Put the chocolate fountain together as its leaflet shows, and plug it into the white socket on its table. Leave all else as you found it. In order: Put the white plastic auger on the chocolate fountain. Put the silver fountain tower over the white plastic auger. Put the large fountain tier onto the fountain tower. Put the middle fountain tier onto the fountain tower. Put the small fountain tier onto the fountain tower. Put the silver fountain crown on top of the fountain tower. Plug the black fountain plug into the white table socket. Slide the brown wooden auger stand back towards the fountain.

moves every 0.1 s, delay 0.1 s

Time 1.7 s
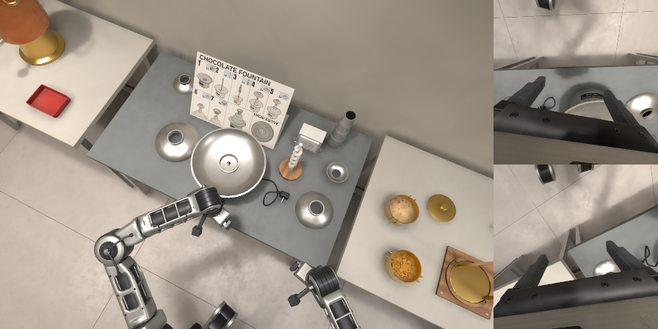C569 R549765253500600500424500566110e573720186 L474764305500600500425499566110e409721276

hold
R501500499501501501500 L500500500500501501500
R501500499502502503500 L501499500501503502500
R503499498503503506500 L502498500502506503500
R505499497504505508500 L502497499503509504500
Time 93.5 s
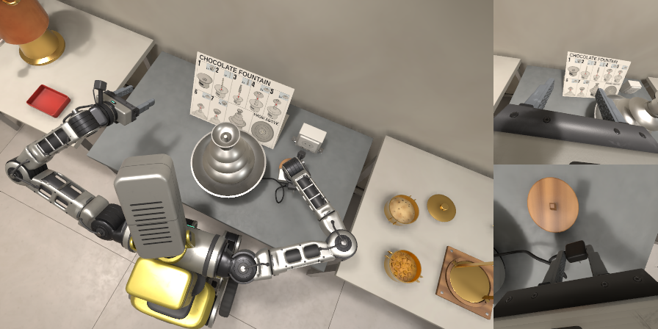C569 R550801345518598506597484482040e572741278 L417713393548547574584500445078e332725334

R508499507513492491500
R507500507513492491500
R507499508513491490500
R507498508513491490500
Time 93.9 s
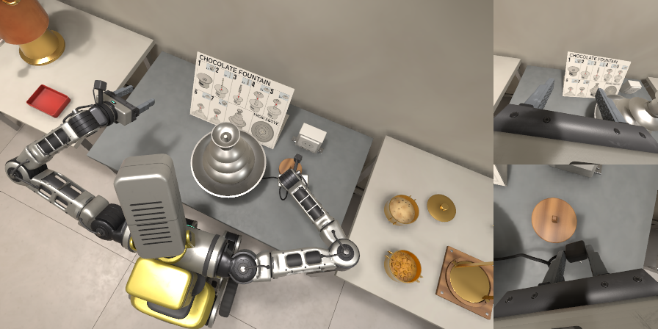C569 R553801348529591529596473491040e573742271 L417713393548547574584500445078e332725334

R507499508513491491500
R507499508513490491500
R506498508513490490500
R505499507513491490500
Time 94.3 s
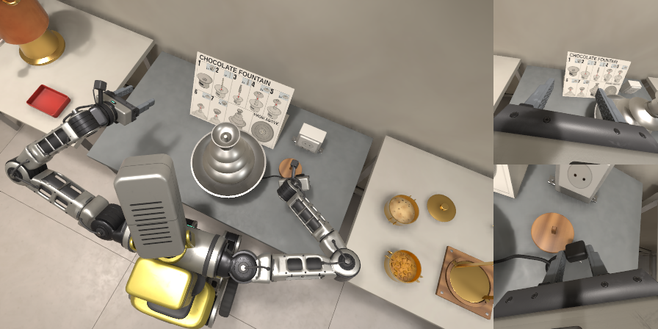C569 R556800352535579551592460498040e573744264 L417713393548547574584500445078e332725334

R506498508513491490500
R506498508513490490500
R505498507512490491500
R504498507512490491500
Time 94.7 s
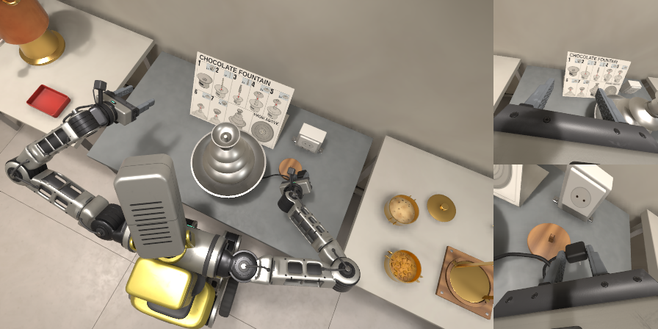C569 R558800355536562570585447502039e573747257 L417713393548547574584500445078e332725334

R505498507513490490500
R505498507512489489500
R504498507512489489500
R503497506511489490500
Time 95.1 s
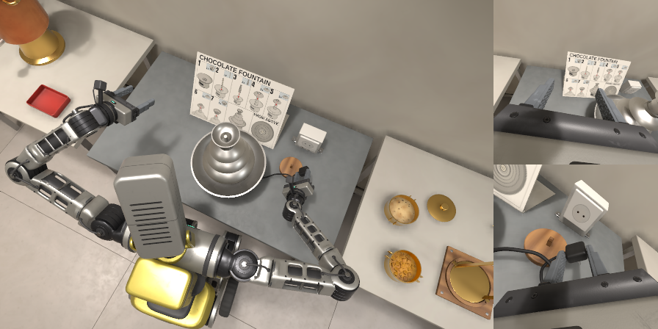C569 R560799358531542585575434505039e572749252 L417713393548547574584500445078e332725334

R503497506511488490500
R503497507510488489500
R501497506510488489500
R500496506509487489500
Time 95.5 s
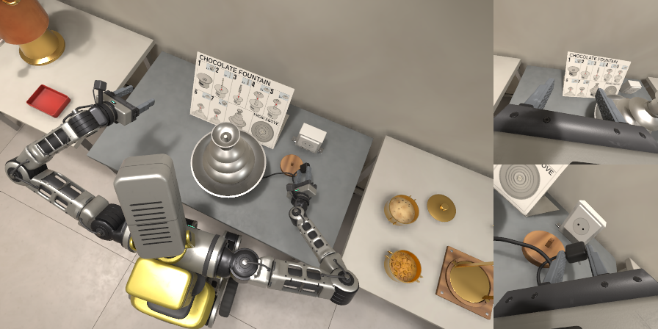C569 R561798361520524595564423507039e572750249 L417713393548547574584500445078e332725334

R500496506508487489500
R500496507508487489500
R499496507508486489500
R498496506508486489500
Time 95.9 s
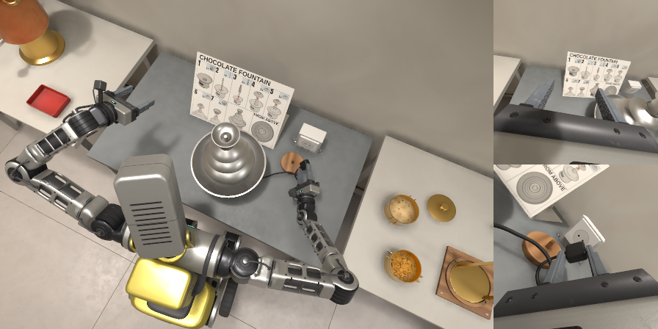C569 R560796363503511599549413508039e572750250 L417713393548547574584500445078e332725334

R497497506507486490500
R497498506506486490500
R497498506506485490500
R497499506505485490500
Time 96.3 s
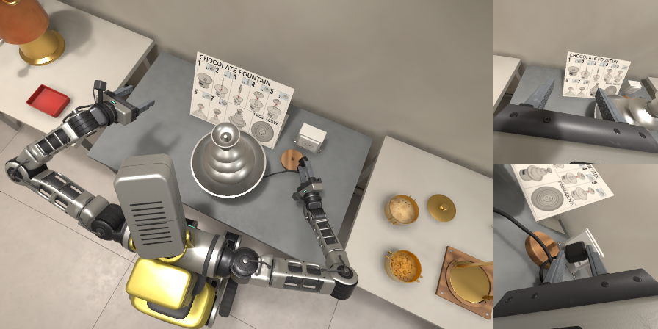C569 R559795366482502598533406508039e572751253 L417713393548547574584500445078e332725334

R497500505505484490500e502499517
R498502505504484490500e502498521
R499503506503484491500
R501505508503485492500
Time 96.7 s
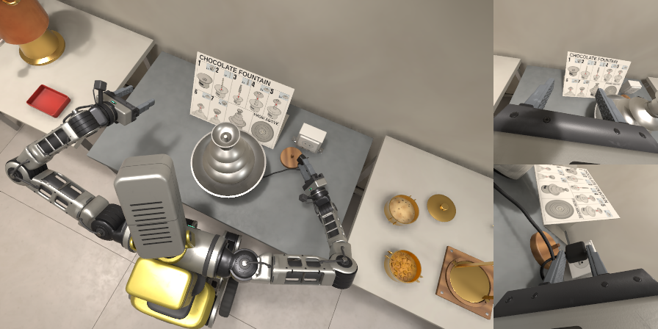C569 R558796368458500591517402508039e573751260 L417713393548547574584500445078e332725334

R503507509503486493500
R505508513502489494500
R508508517500493495500
R509506517500497497500
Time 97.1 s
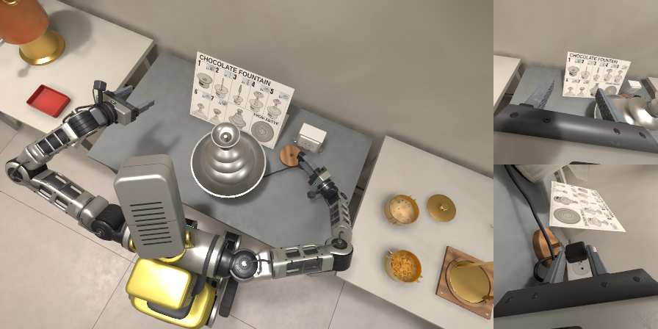C569 R559797373441502581507400507039e573752273 L417713393548547574584500445078e332725334

R507505514500499498500
R505504508
hold
hold
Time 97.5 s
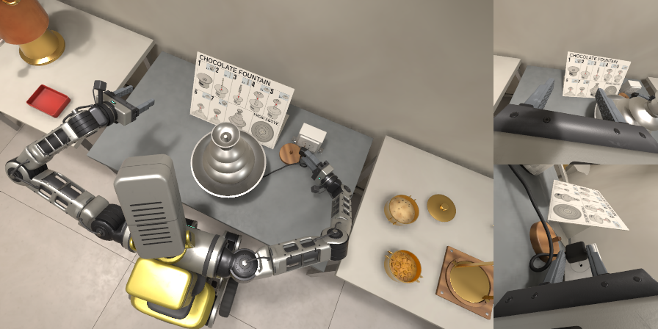C569 R562798377439503579505400507039e571754281 L417713393548547574584500445078e332725334

hold
R501504501501498499500
R502504502502496499500
R502504503502495499500
R502504502502494499500
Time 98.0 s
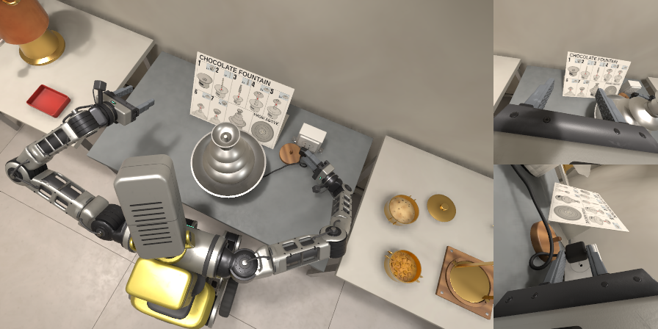C569 R562798378436502577504400506039e570755284 L417713393548547574584500445078e332725334

R502504501501495499500
R501504501501497499500
hold
hold
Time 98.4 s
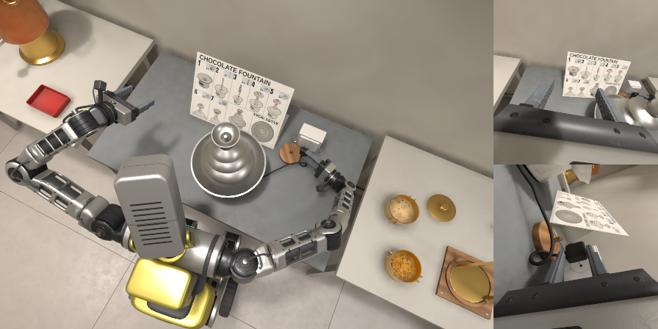C569 R563798378430500571504400504039e568758289 L417713393548547574584500445078e332725334

hold
R502503503
R503503505
R503503505500501499500
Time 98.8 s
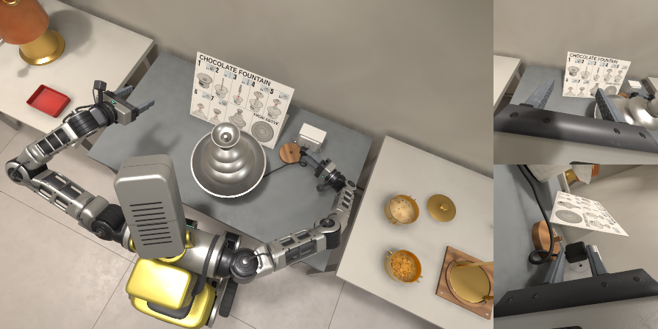C569 R563798379429501571503400504039e568758290 L417713393548547574584500445078e332725334

R503503506
R503502506
R503503507500503499500
R503504508
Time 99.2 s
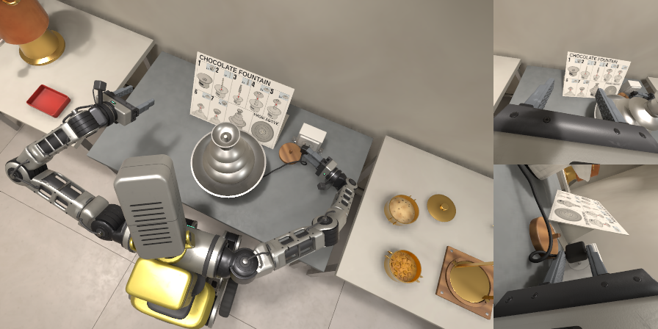C569 R564798381430501571503400504039e566760292 L417713393548547574584500445078e332725334

R504504508
R504503508
R504503508
R504503509499503499500
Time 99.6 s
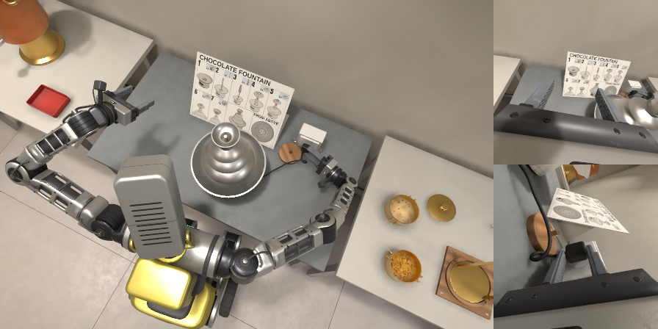C569 R565798382430500571503400503039e565761294 L417713393548547574584500445078e332725334

R505504511499504499500
R505504512
R506503513500505499500
R505503514
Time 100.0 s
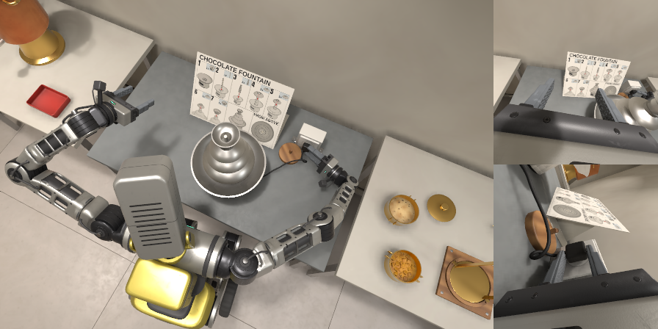C569 R565798383430500571503400503039e564762297 L417713392548547574584500445078e332725334

R506503515499506500500
R507503516
R507503516499507500500
hold
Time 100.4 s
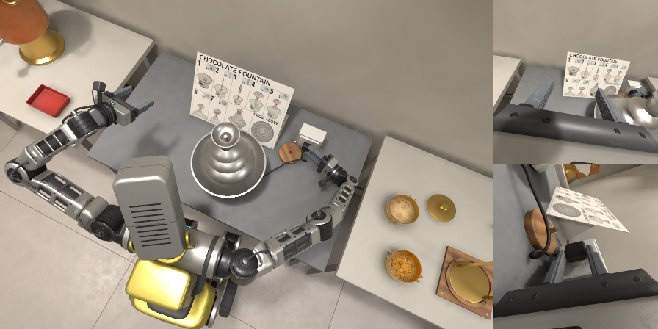C569 R566798384430500571502400502039e563763297 L417712392549547574584500445078e332725334

hold
R504503509499505500500
R501503502500504500517
R501503501500503500500
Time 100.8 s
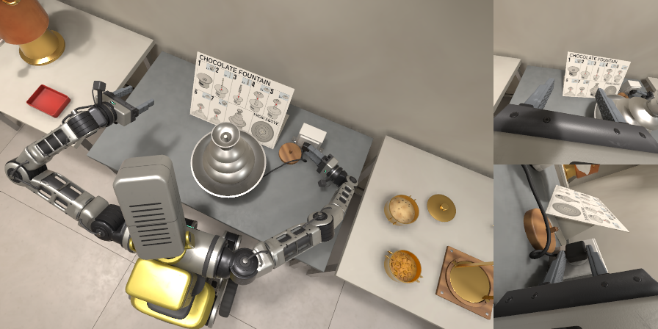C569 R566798384431500572502400502042e564763297 L417713393548547574584500445078e332725334

hold
R500500500
R501500499
R504500494
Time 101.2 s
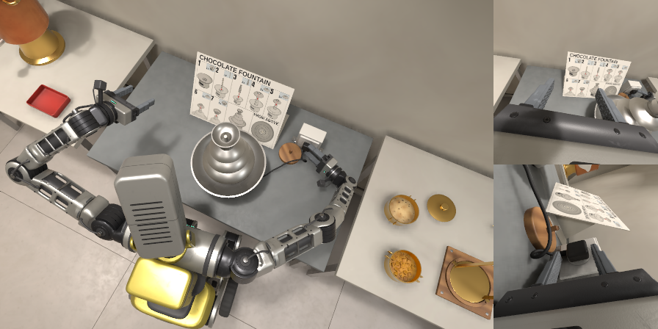C569 R566799384432500573502400502056e565762295 L417713393548547574584500445078e332725334

R506499489499501500497
R505493486496503500500
R503487485492506501497
R498487488490509504500
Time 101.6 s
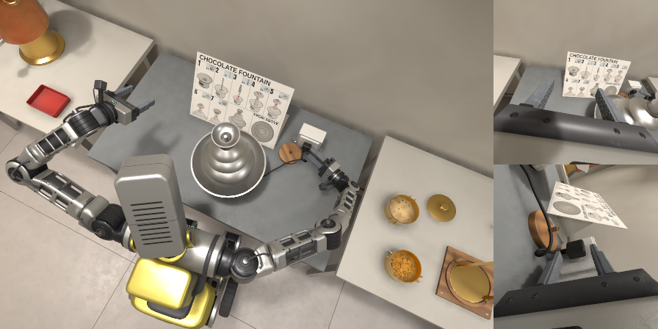C569 R568797379435503576503400506050e568758289 L418713393548547574584500445078e332725334

R494490493489511507497
R492493497489512508500
R491496498490513509497
R492499500490513509500
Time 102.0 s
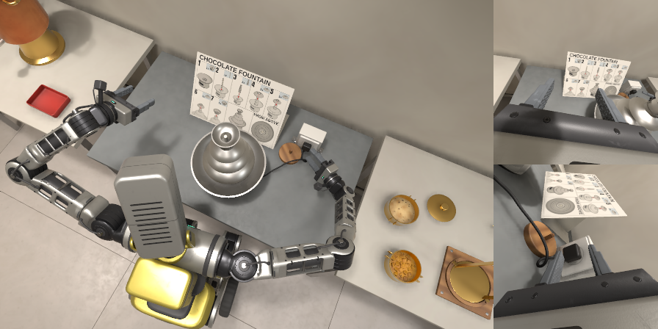C569 R565793376449510585516403521044e573749274 L417713393548547574584500445078e332725334

R493500501490512509500
R493501501491512510500
R494501500491512510495
R494501501490512510500
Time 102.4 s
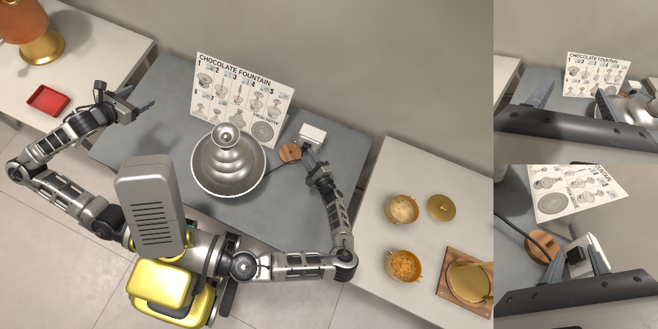C569 R562793376464517592535411530039e573747265 L417713393548547574584500445078e332725334

R493501501489512509500
R494502500489511510500
R495501499489511510495
R495501499489510510500
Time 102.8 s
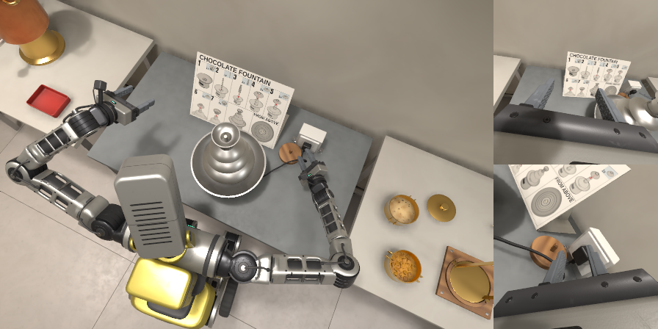C569 R559793377477528593554424536034e573747261 L417713393548547574584500445078e332725334

R495501499488510510500
R495501500488510510500
R496502500488509510496
R496503499488508511500e501497503
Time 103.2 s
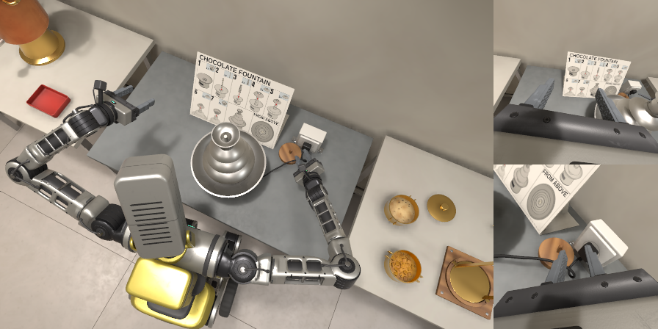C569 R557794376486542590570440539030e573745260 L417713393548547574584500445078e332725334

R496502499488508511500
R496504499487508511500
R496502500488508511500
R497503500488507511500
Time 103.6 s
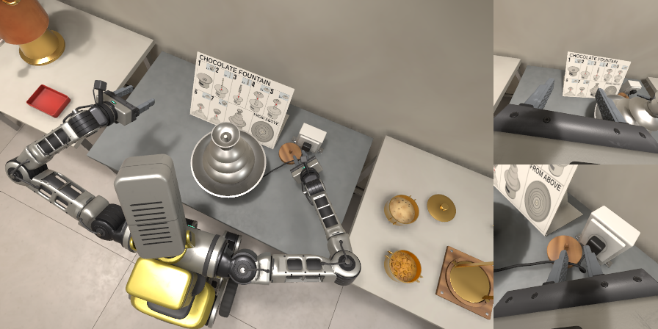C569 R555795376488556582584461539030e573744262 L417713393548547574584500445078e332725334

R497504500488507511500
R496506501488506511500
R496508503488506511500
R495510506489505510500
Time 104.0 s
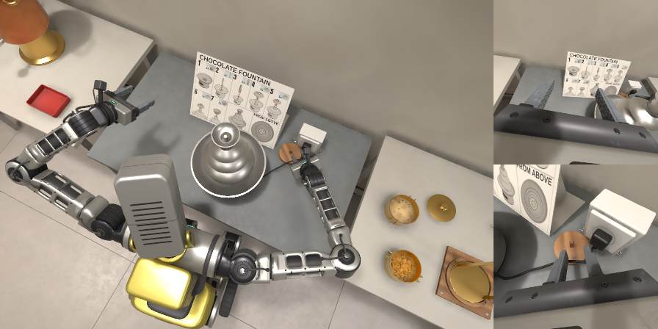C569 R554797376485568572592483535030e573742267 L417713393548547574584500445078e332725334

R495512507491504508500
R497511507494503506500
R498507506497502504500
R499504503
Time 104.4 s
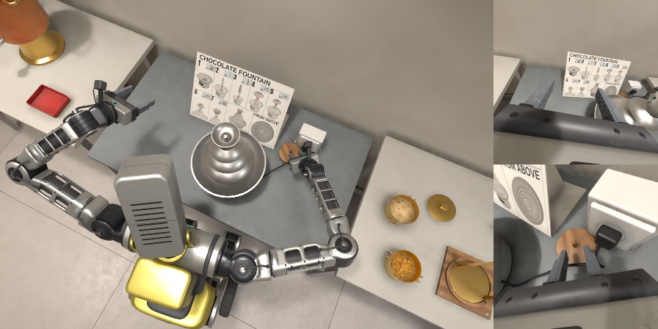C569 R552802379481574564595498531030e572741275 L417713393548547574584500445078e332725334

hold
hold
R499504504
R497509508500500501500
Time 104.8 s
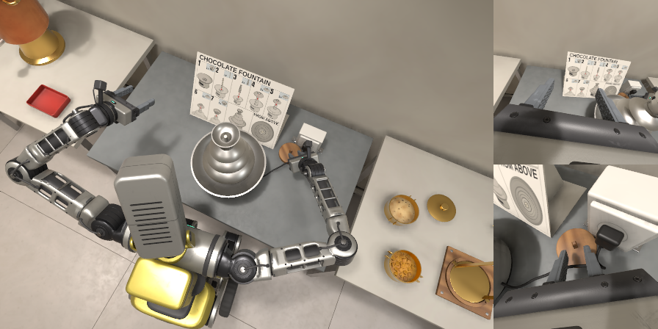C569 R552803380481574564595499530030e572741276 L417713393548547574584500445078e332725334

R496512510
R496512511500499500496
R496511509
R497508507
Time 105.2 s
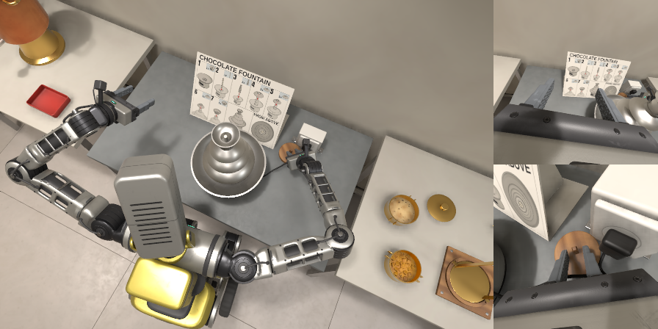C569 R550808384479574564595500531026e571742281 L417713393548547574584500445078e332725334

R499505504
hold
hold
R500500500500500500474
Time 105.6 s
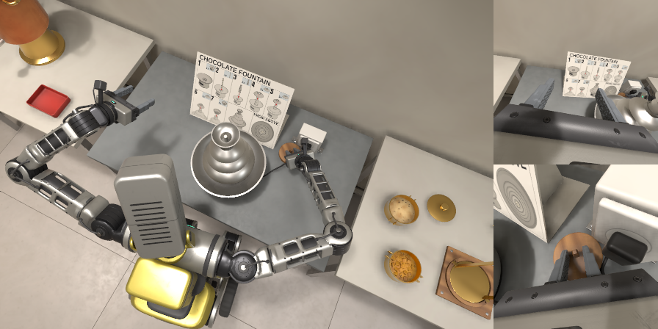C569 R549810386479574564595500531026e570743284 L417713393548547574584500445078e332725334

hold
hold
hold
hold
R500499498500502500500
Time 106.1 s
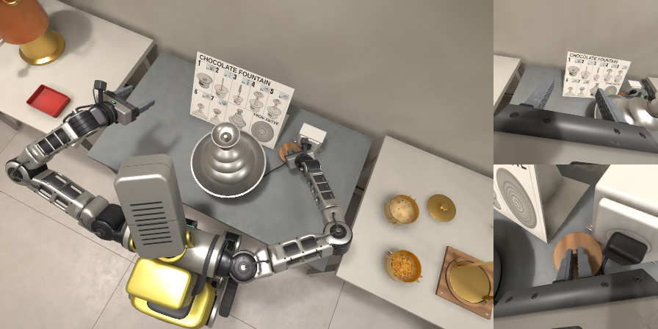C569 R549810386479574564595500531009e570743284 L417713393548547574584500445078e332725334

R500498497500505500500
R499498495500508500500
R499499493500511500500
R499499491500514500500
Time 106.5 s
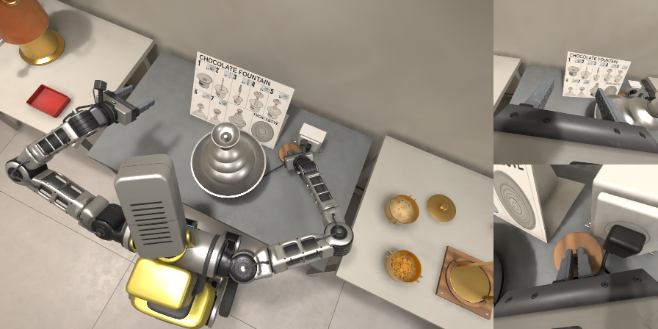C569 R549809384485574565598500522009e571742283 L417713393548547574584500445078e332725334

R498500490500515500500
R498500490500516500500
R498499490500517501500
R498500490500517501500
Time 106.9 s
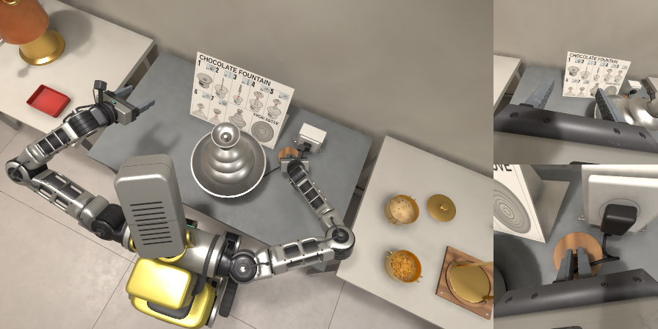C569 R548809380501575567600500499009e571741280 L417713393548547574584500445078e332725334

R498500490500517500500
R498500491501515500500
R498500492501513500500
R498501493500511501500
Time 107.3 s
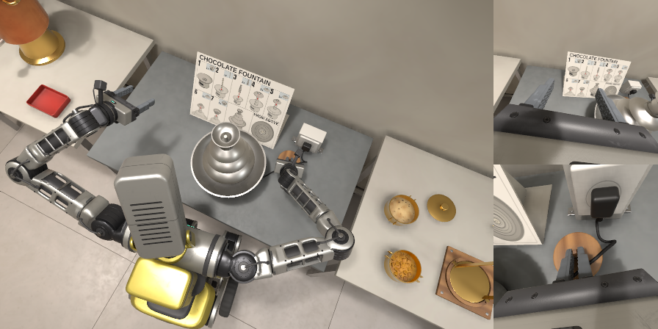C569 R548809376517574565597500475009e571744280 L417713393548547574584500445078e332725334

R498501495500508501500
R499501497500504500500
R500501498499501500500
hold
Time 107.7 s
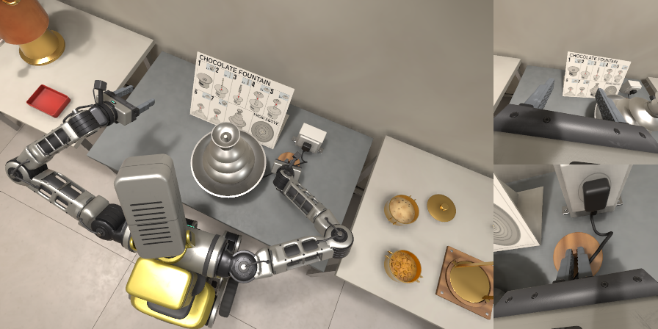C569 R547809374523574563594500466009e571745282 L417713393548547574584500445078e332725334

R500500500
hold
hold
R500500499500500500511
hold
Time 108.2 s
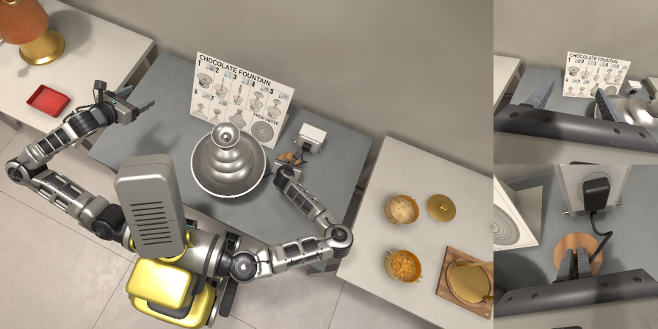C569 R547810374523574563594500466009e571745282 L417713393548547574584500445078e332725334

hold
hold
R501499500
R501494500
R501489499500500500503
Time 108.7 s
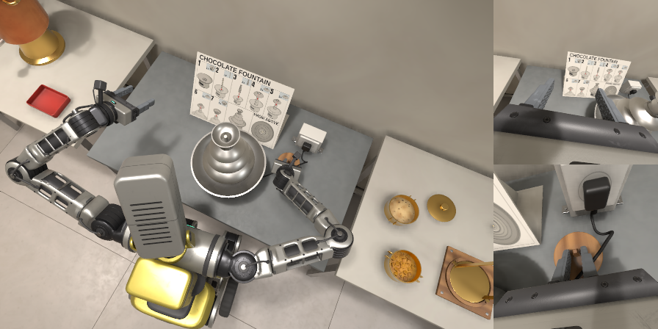C569 R547809374523574563594500466020e571745282 L417713393548547574584500445078e332725334

R502483498
R503479496500499500507
R507476492500498500500
R511473487500497500510
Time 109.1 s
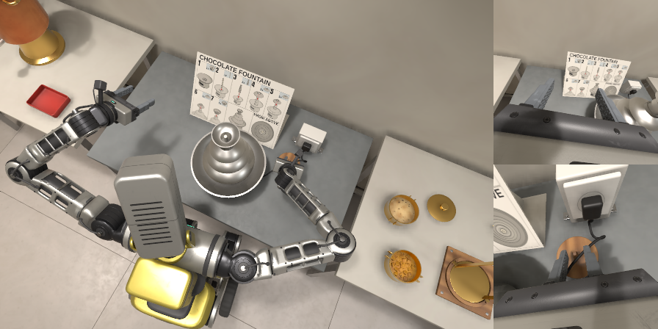C569 R548801372522574563594500467030e572743278 L417713393548547574584500445078e332725334

R516469483500496500500
R519465480500496500511
R520464479500495500500
R520465479500495500507
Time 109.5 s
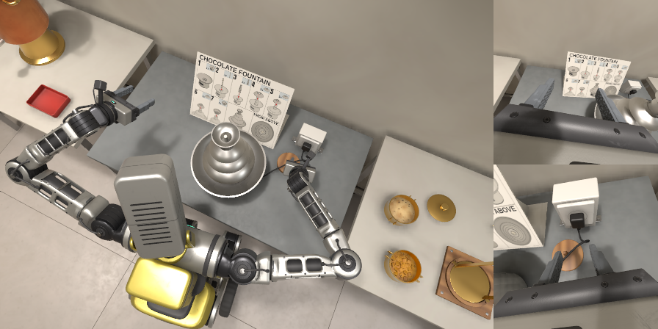C569 R556787364518574565596500472051e573741264 L417713393548547574584500445078e332725334

R517470482500496500500
R514476486500497500500
R510483490500497500500
R507489493
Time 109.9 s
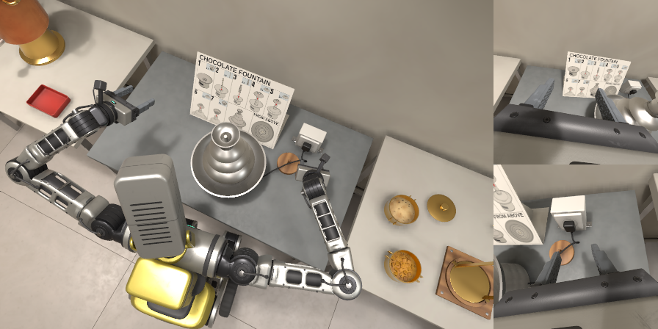C569 R563774357514574566598501478058e572743252 L417713393548547574584500445078e332725334

hold
R501499500500500500503
hold
hold
hold
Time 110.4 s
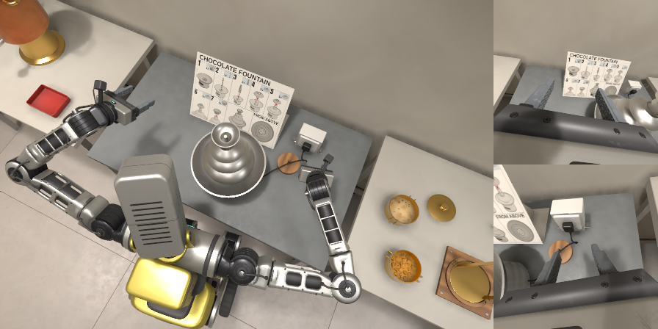C569 R564772355513574566598501479058e572744250 L417713393548547574584500445078e332725334

hold
hold
hold
hold
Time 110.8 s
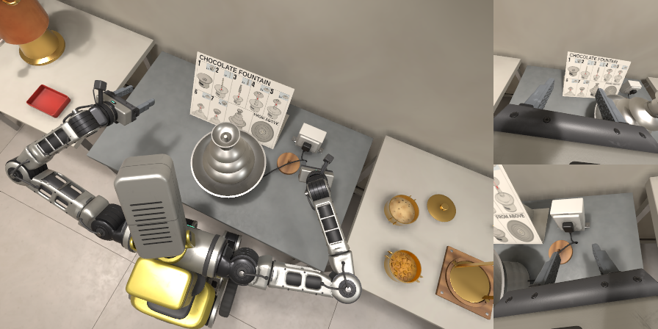C569 R564772355514574566598501479061e572744250 L417713393548547574584500445078e332725334

hold
hold
hold
hold
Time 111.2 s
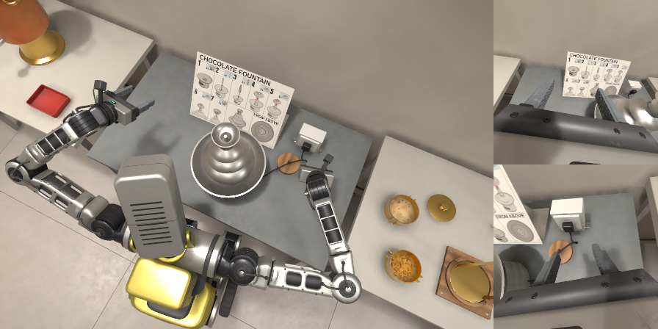C569 R564772355514574566598501479061e572744250 L417713393548547574584500445078e332725334

hold
hold
hold
hold
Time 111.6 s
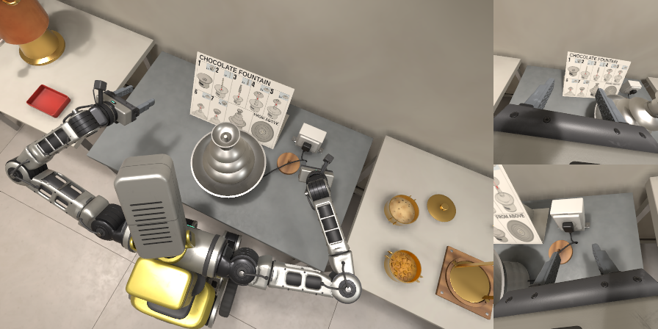C569 R564772355514574566598501479061e572744250 L417713393548547574584500445078e332725334

done
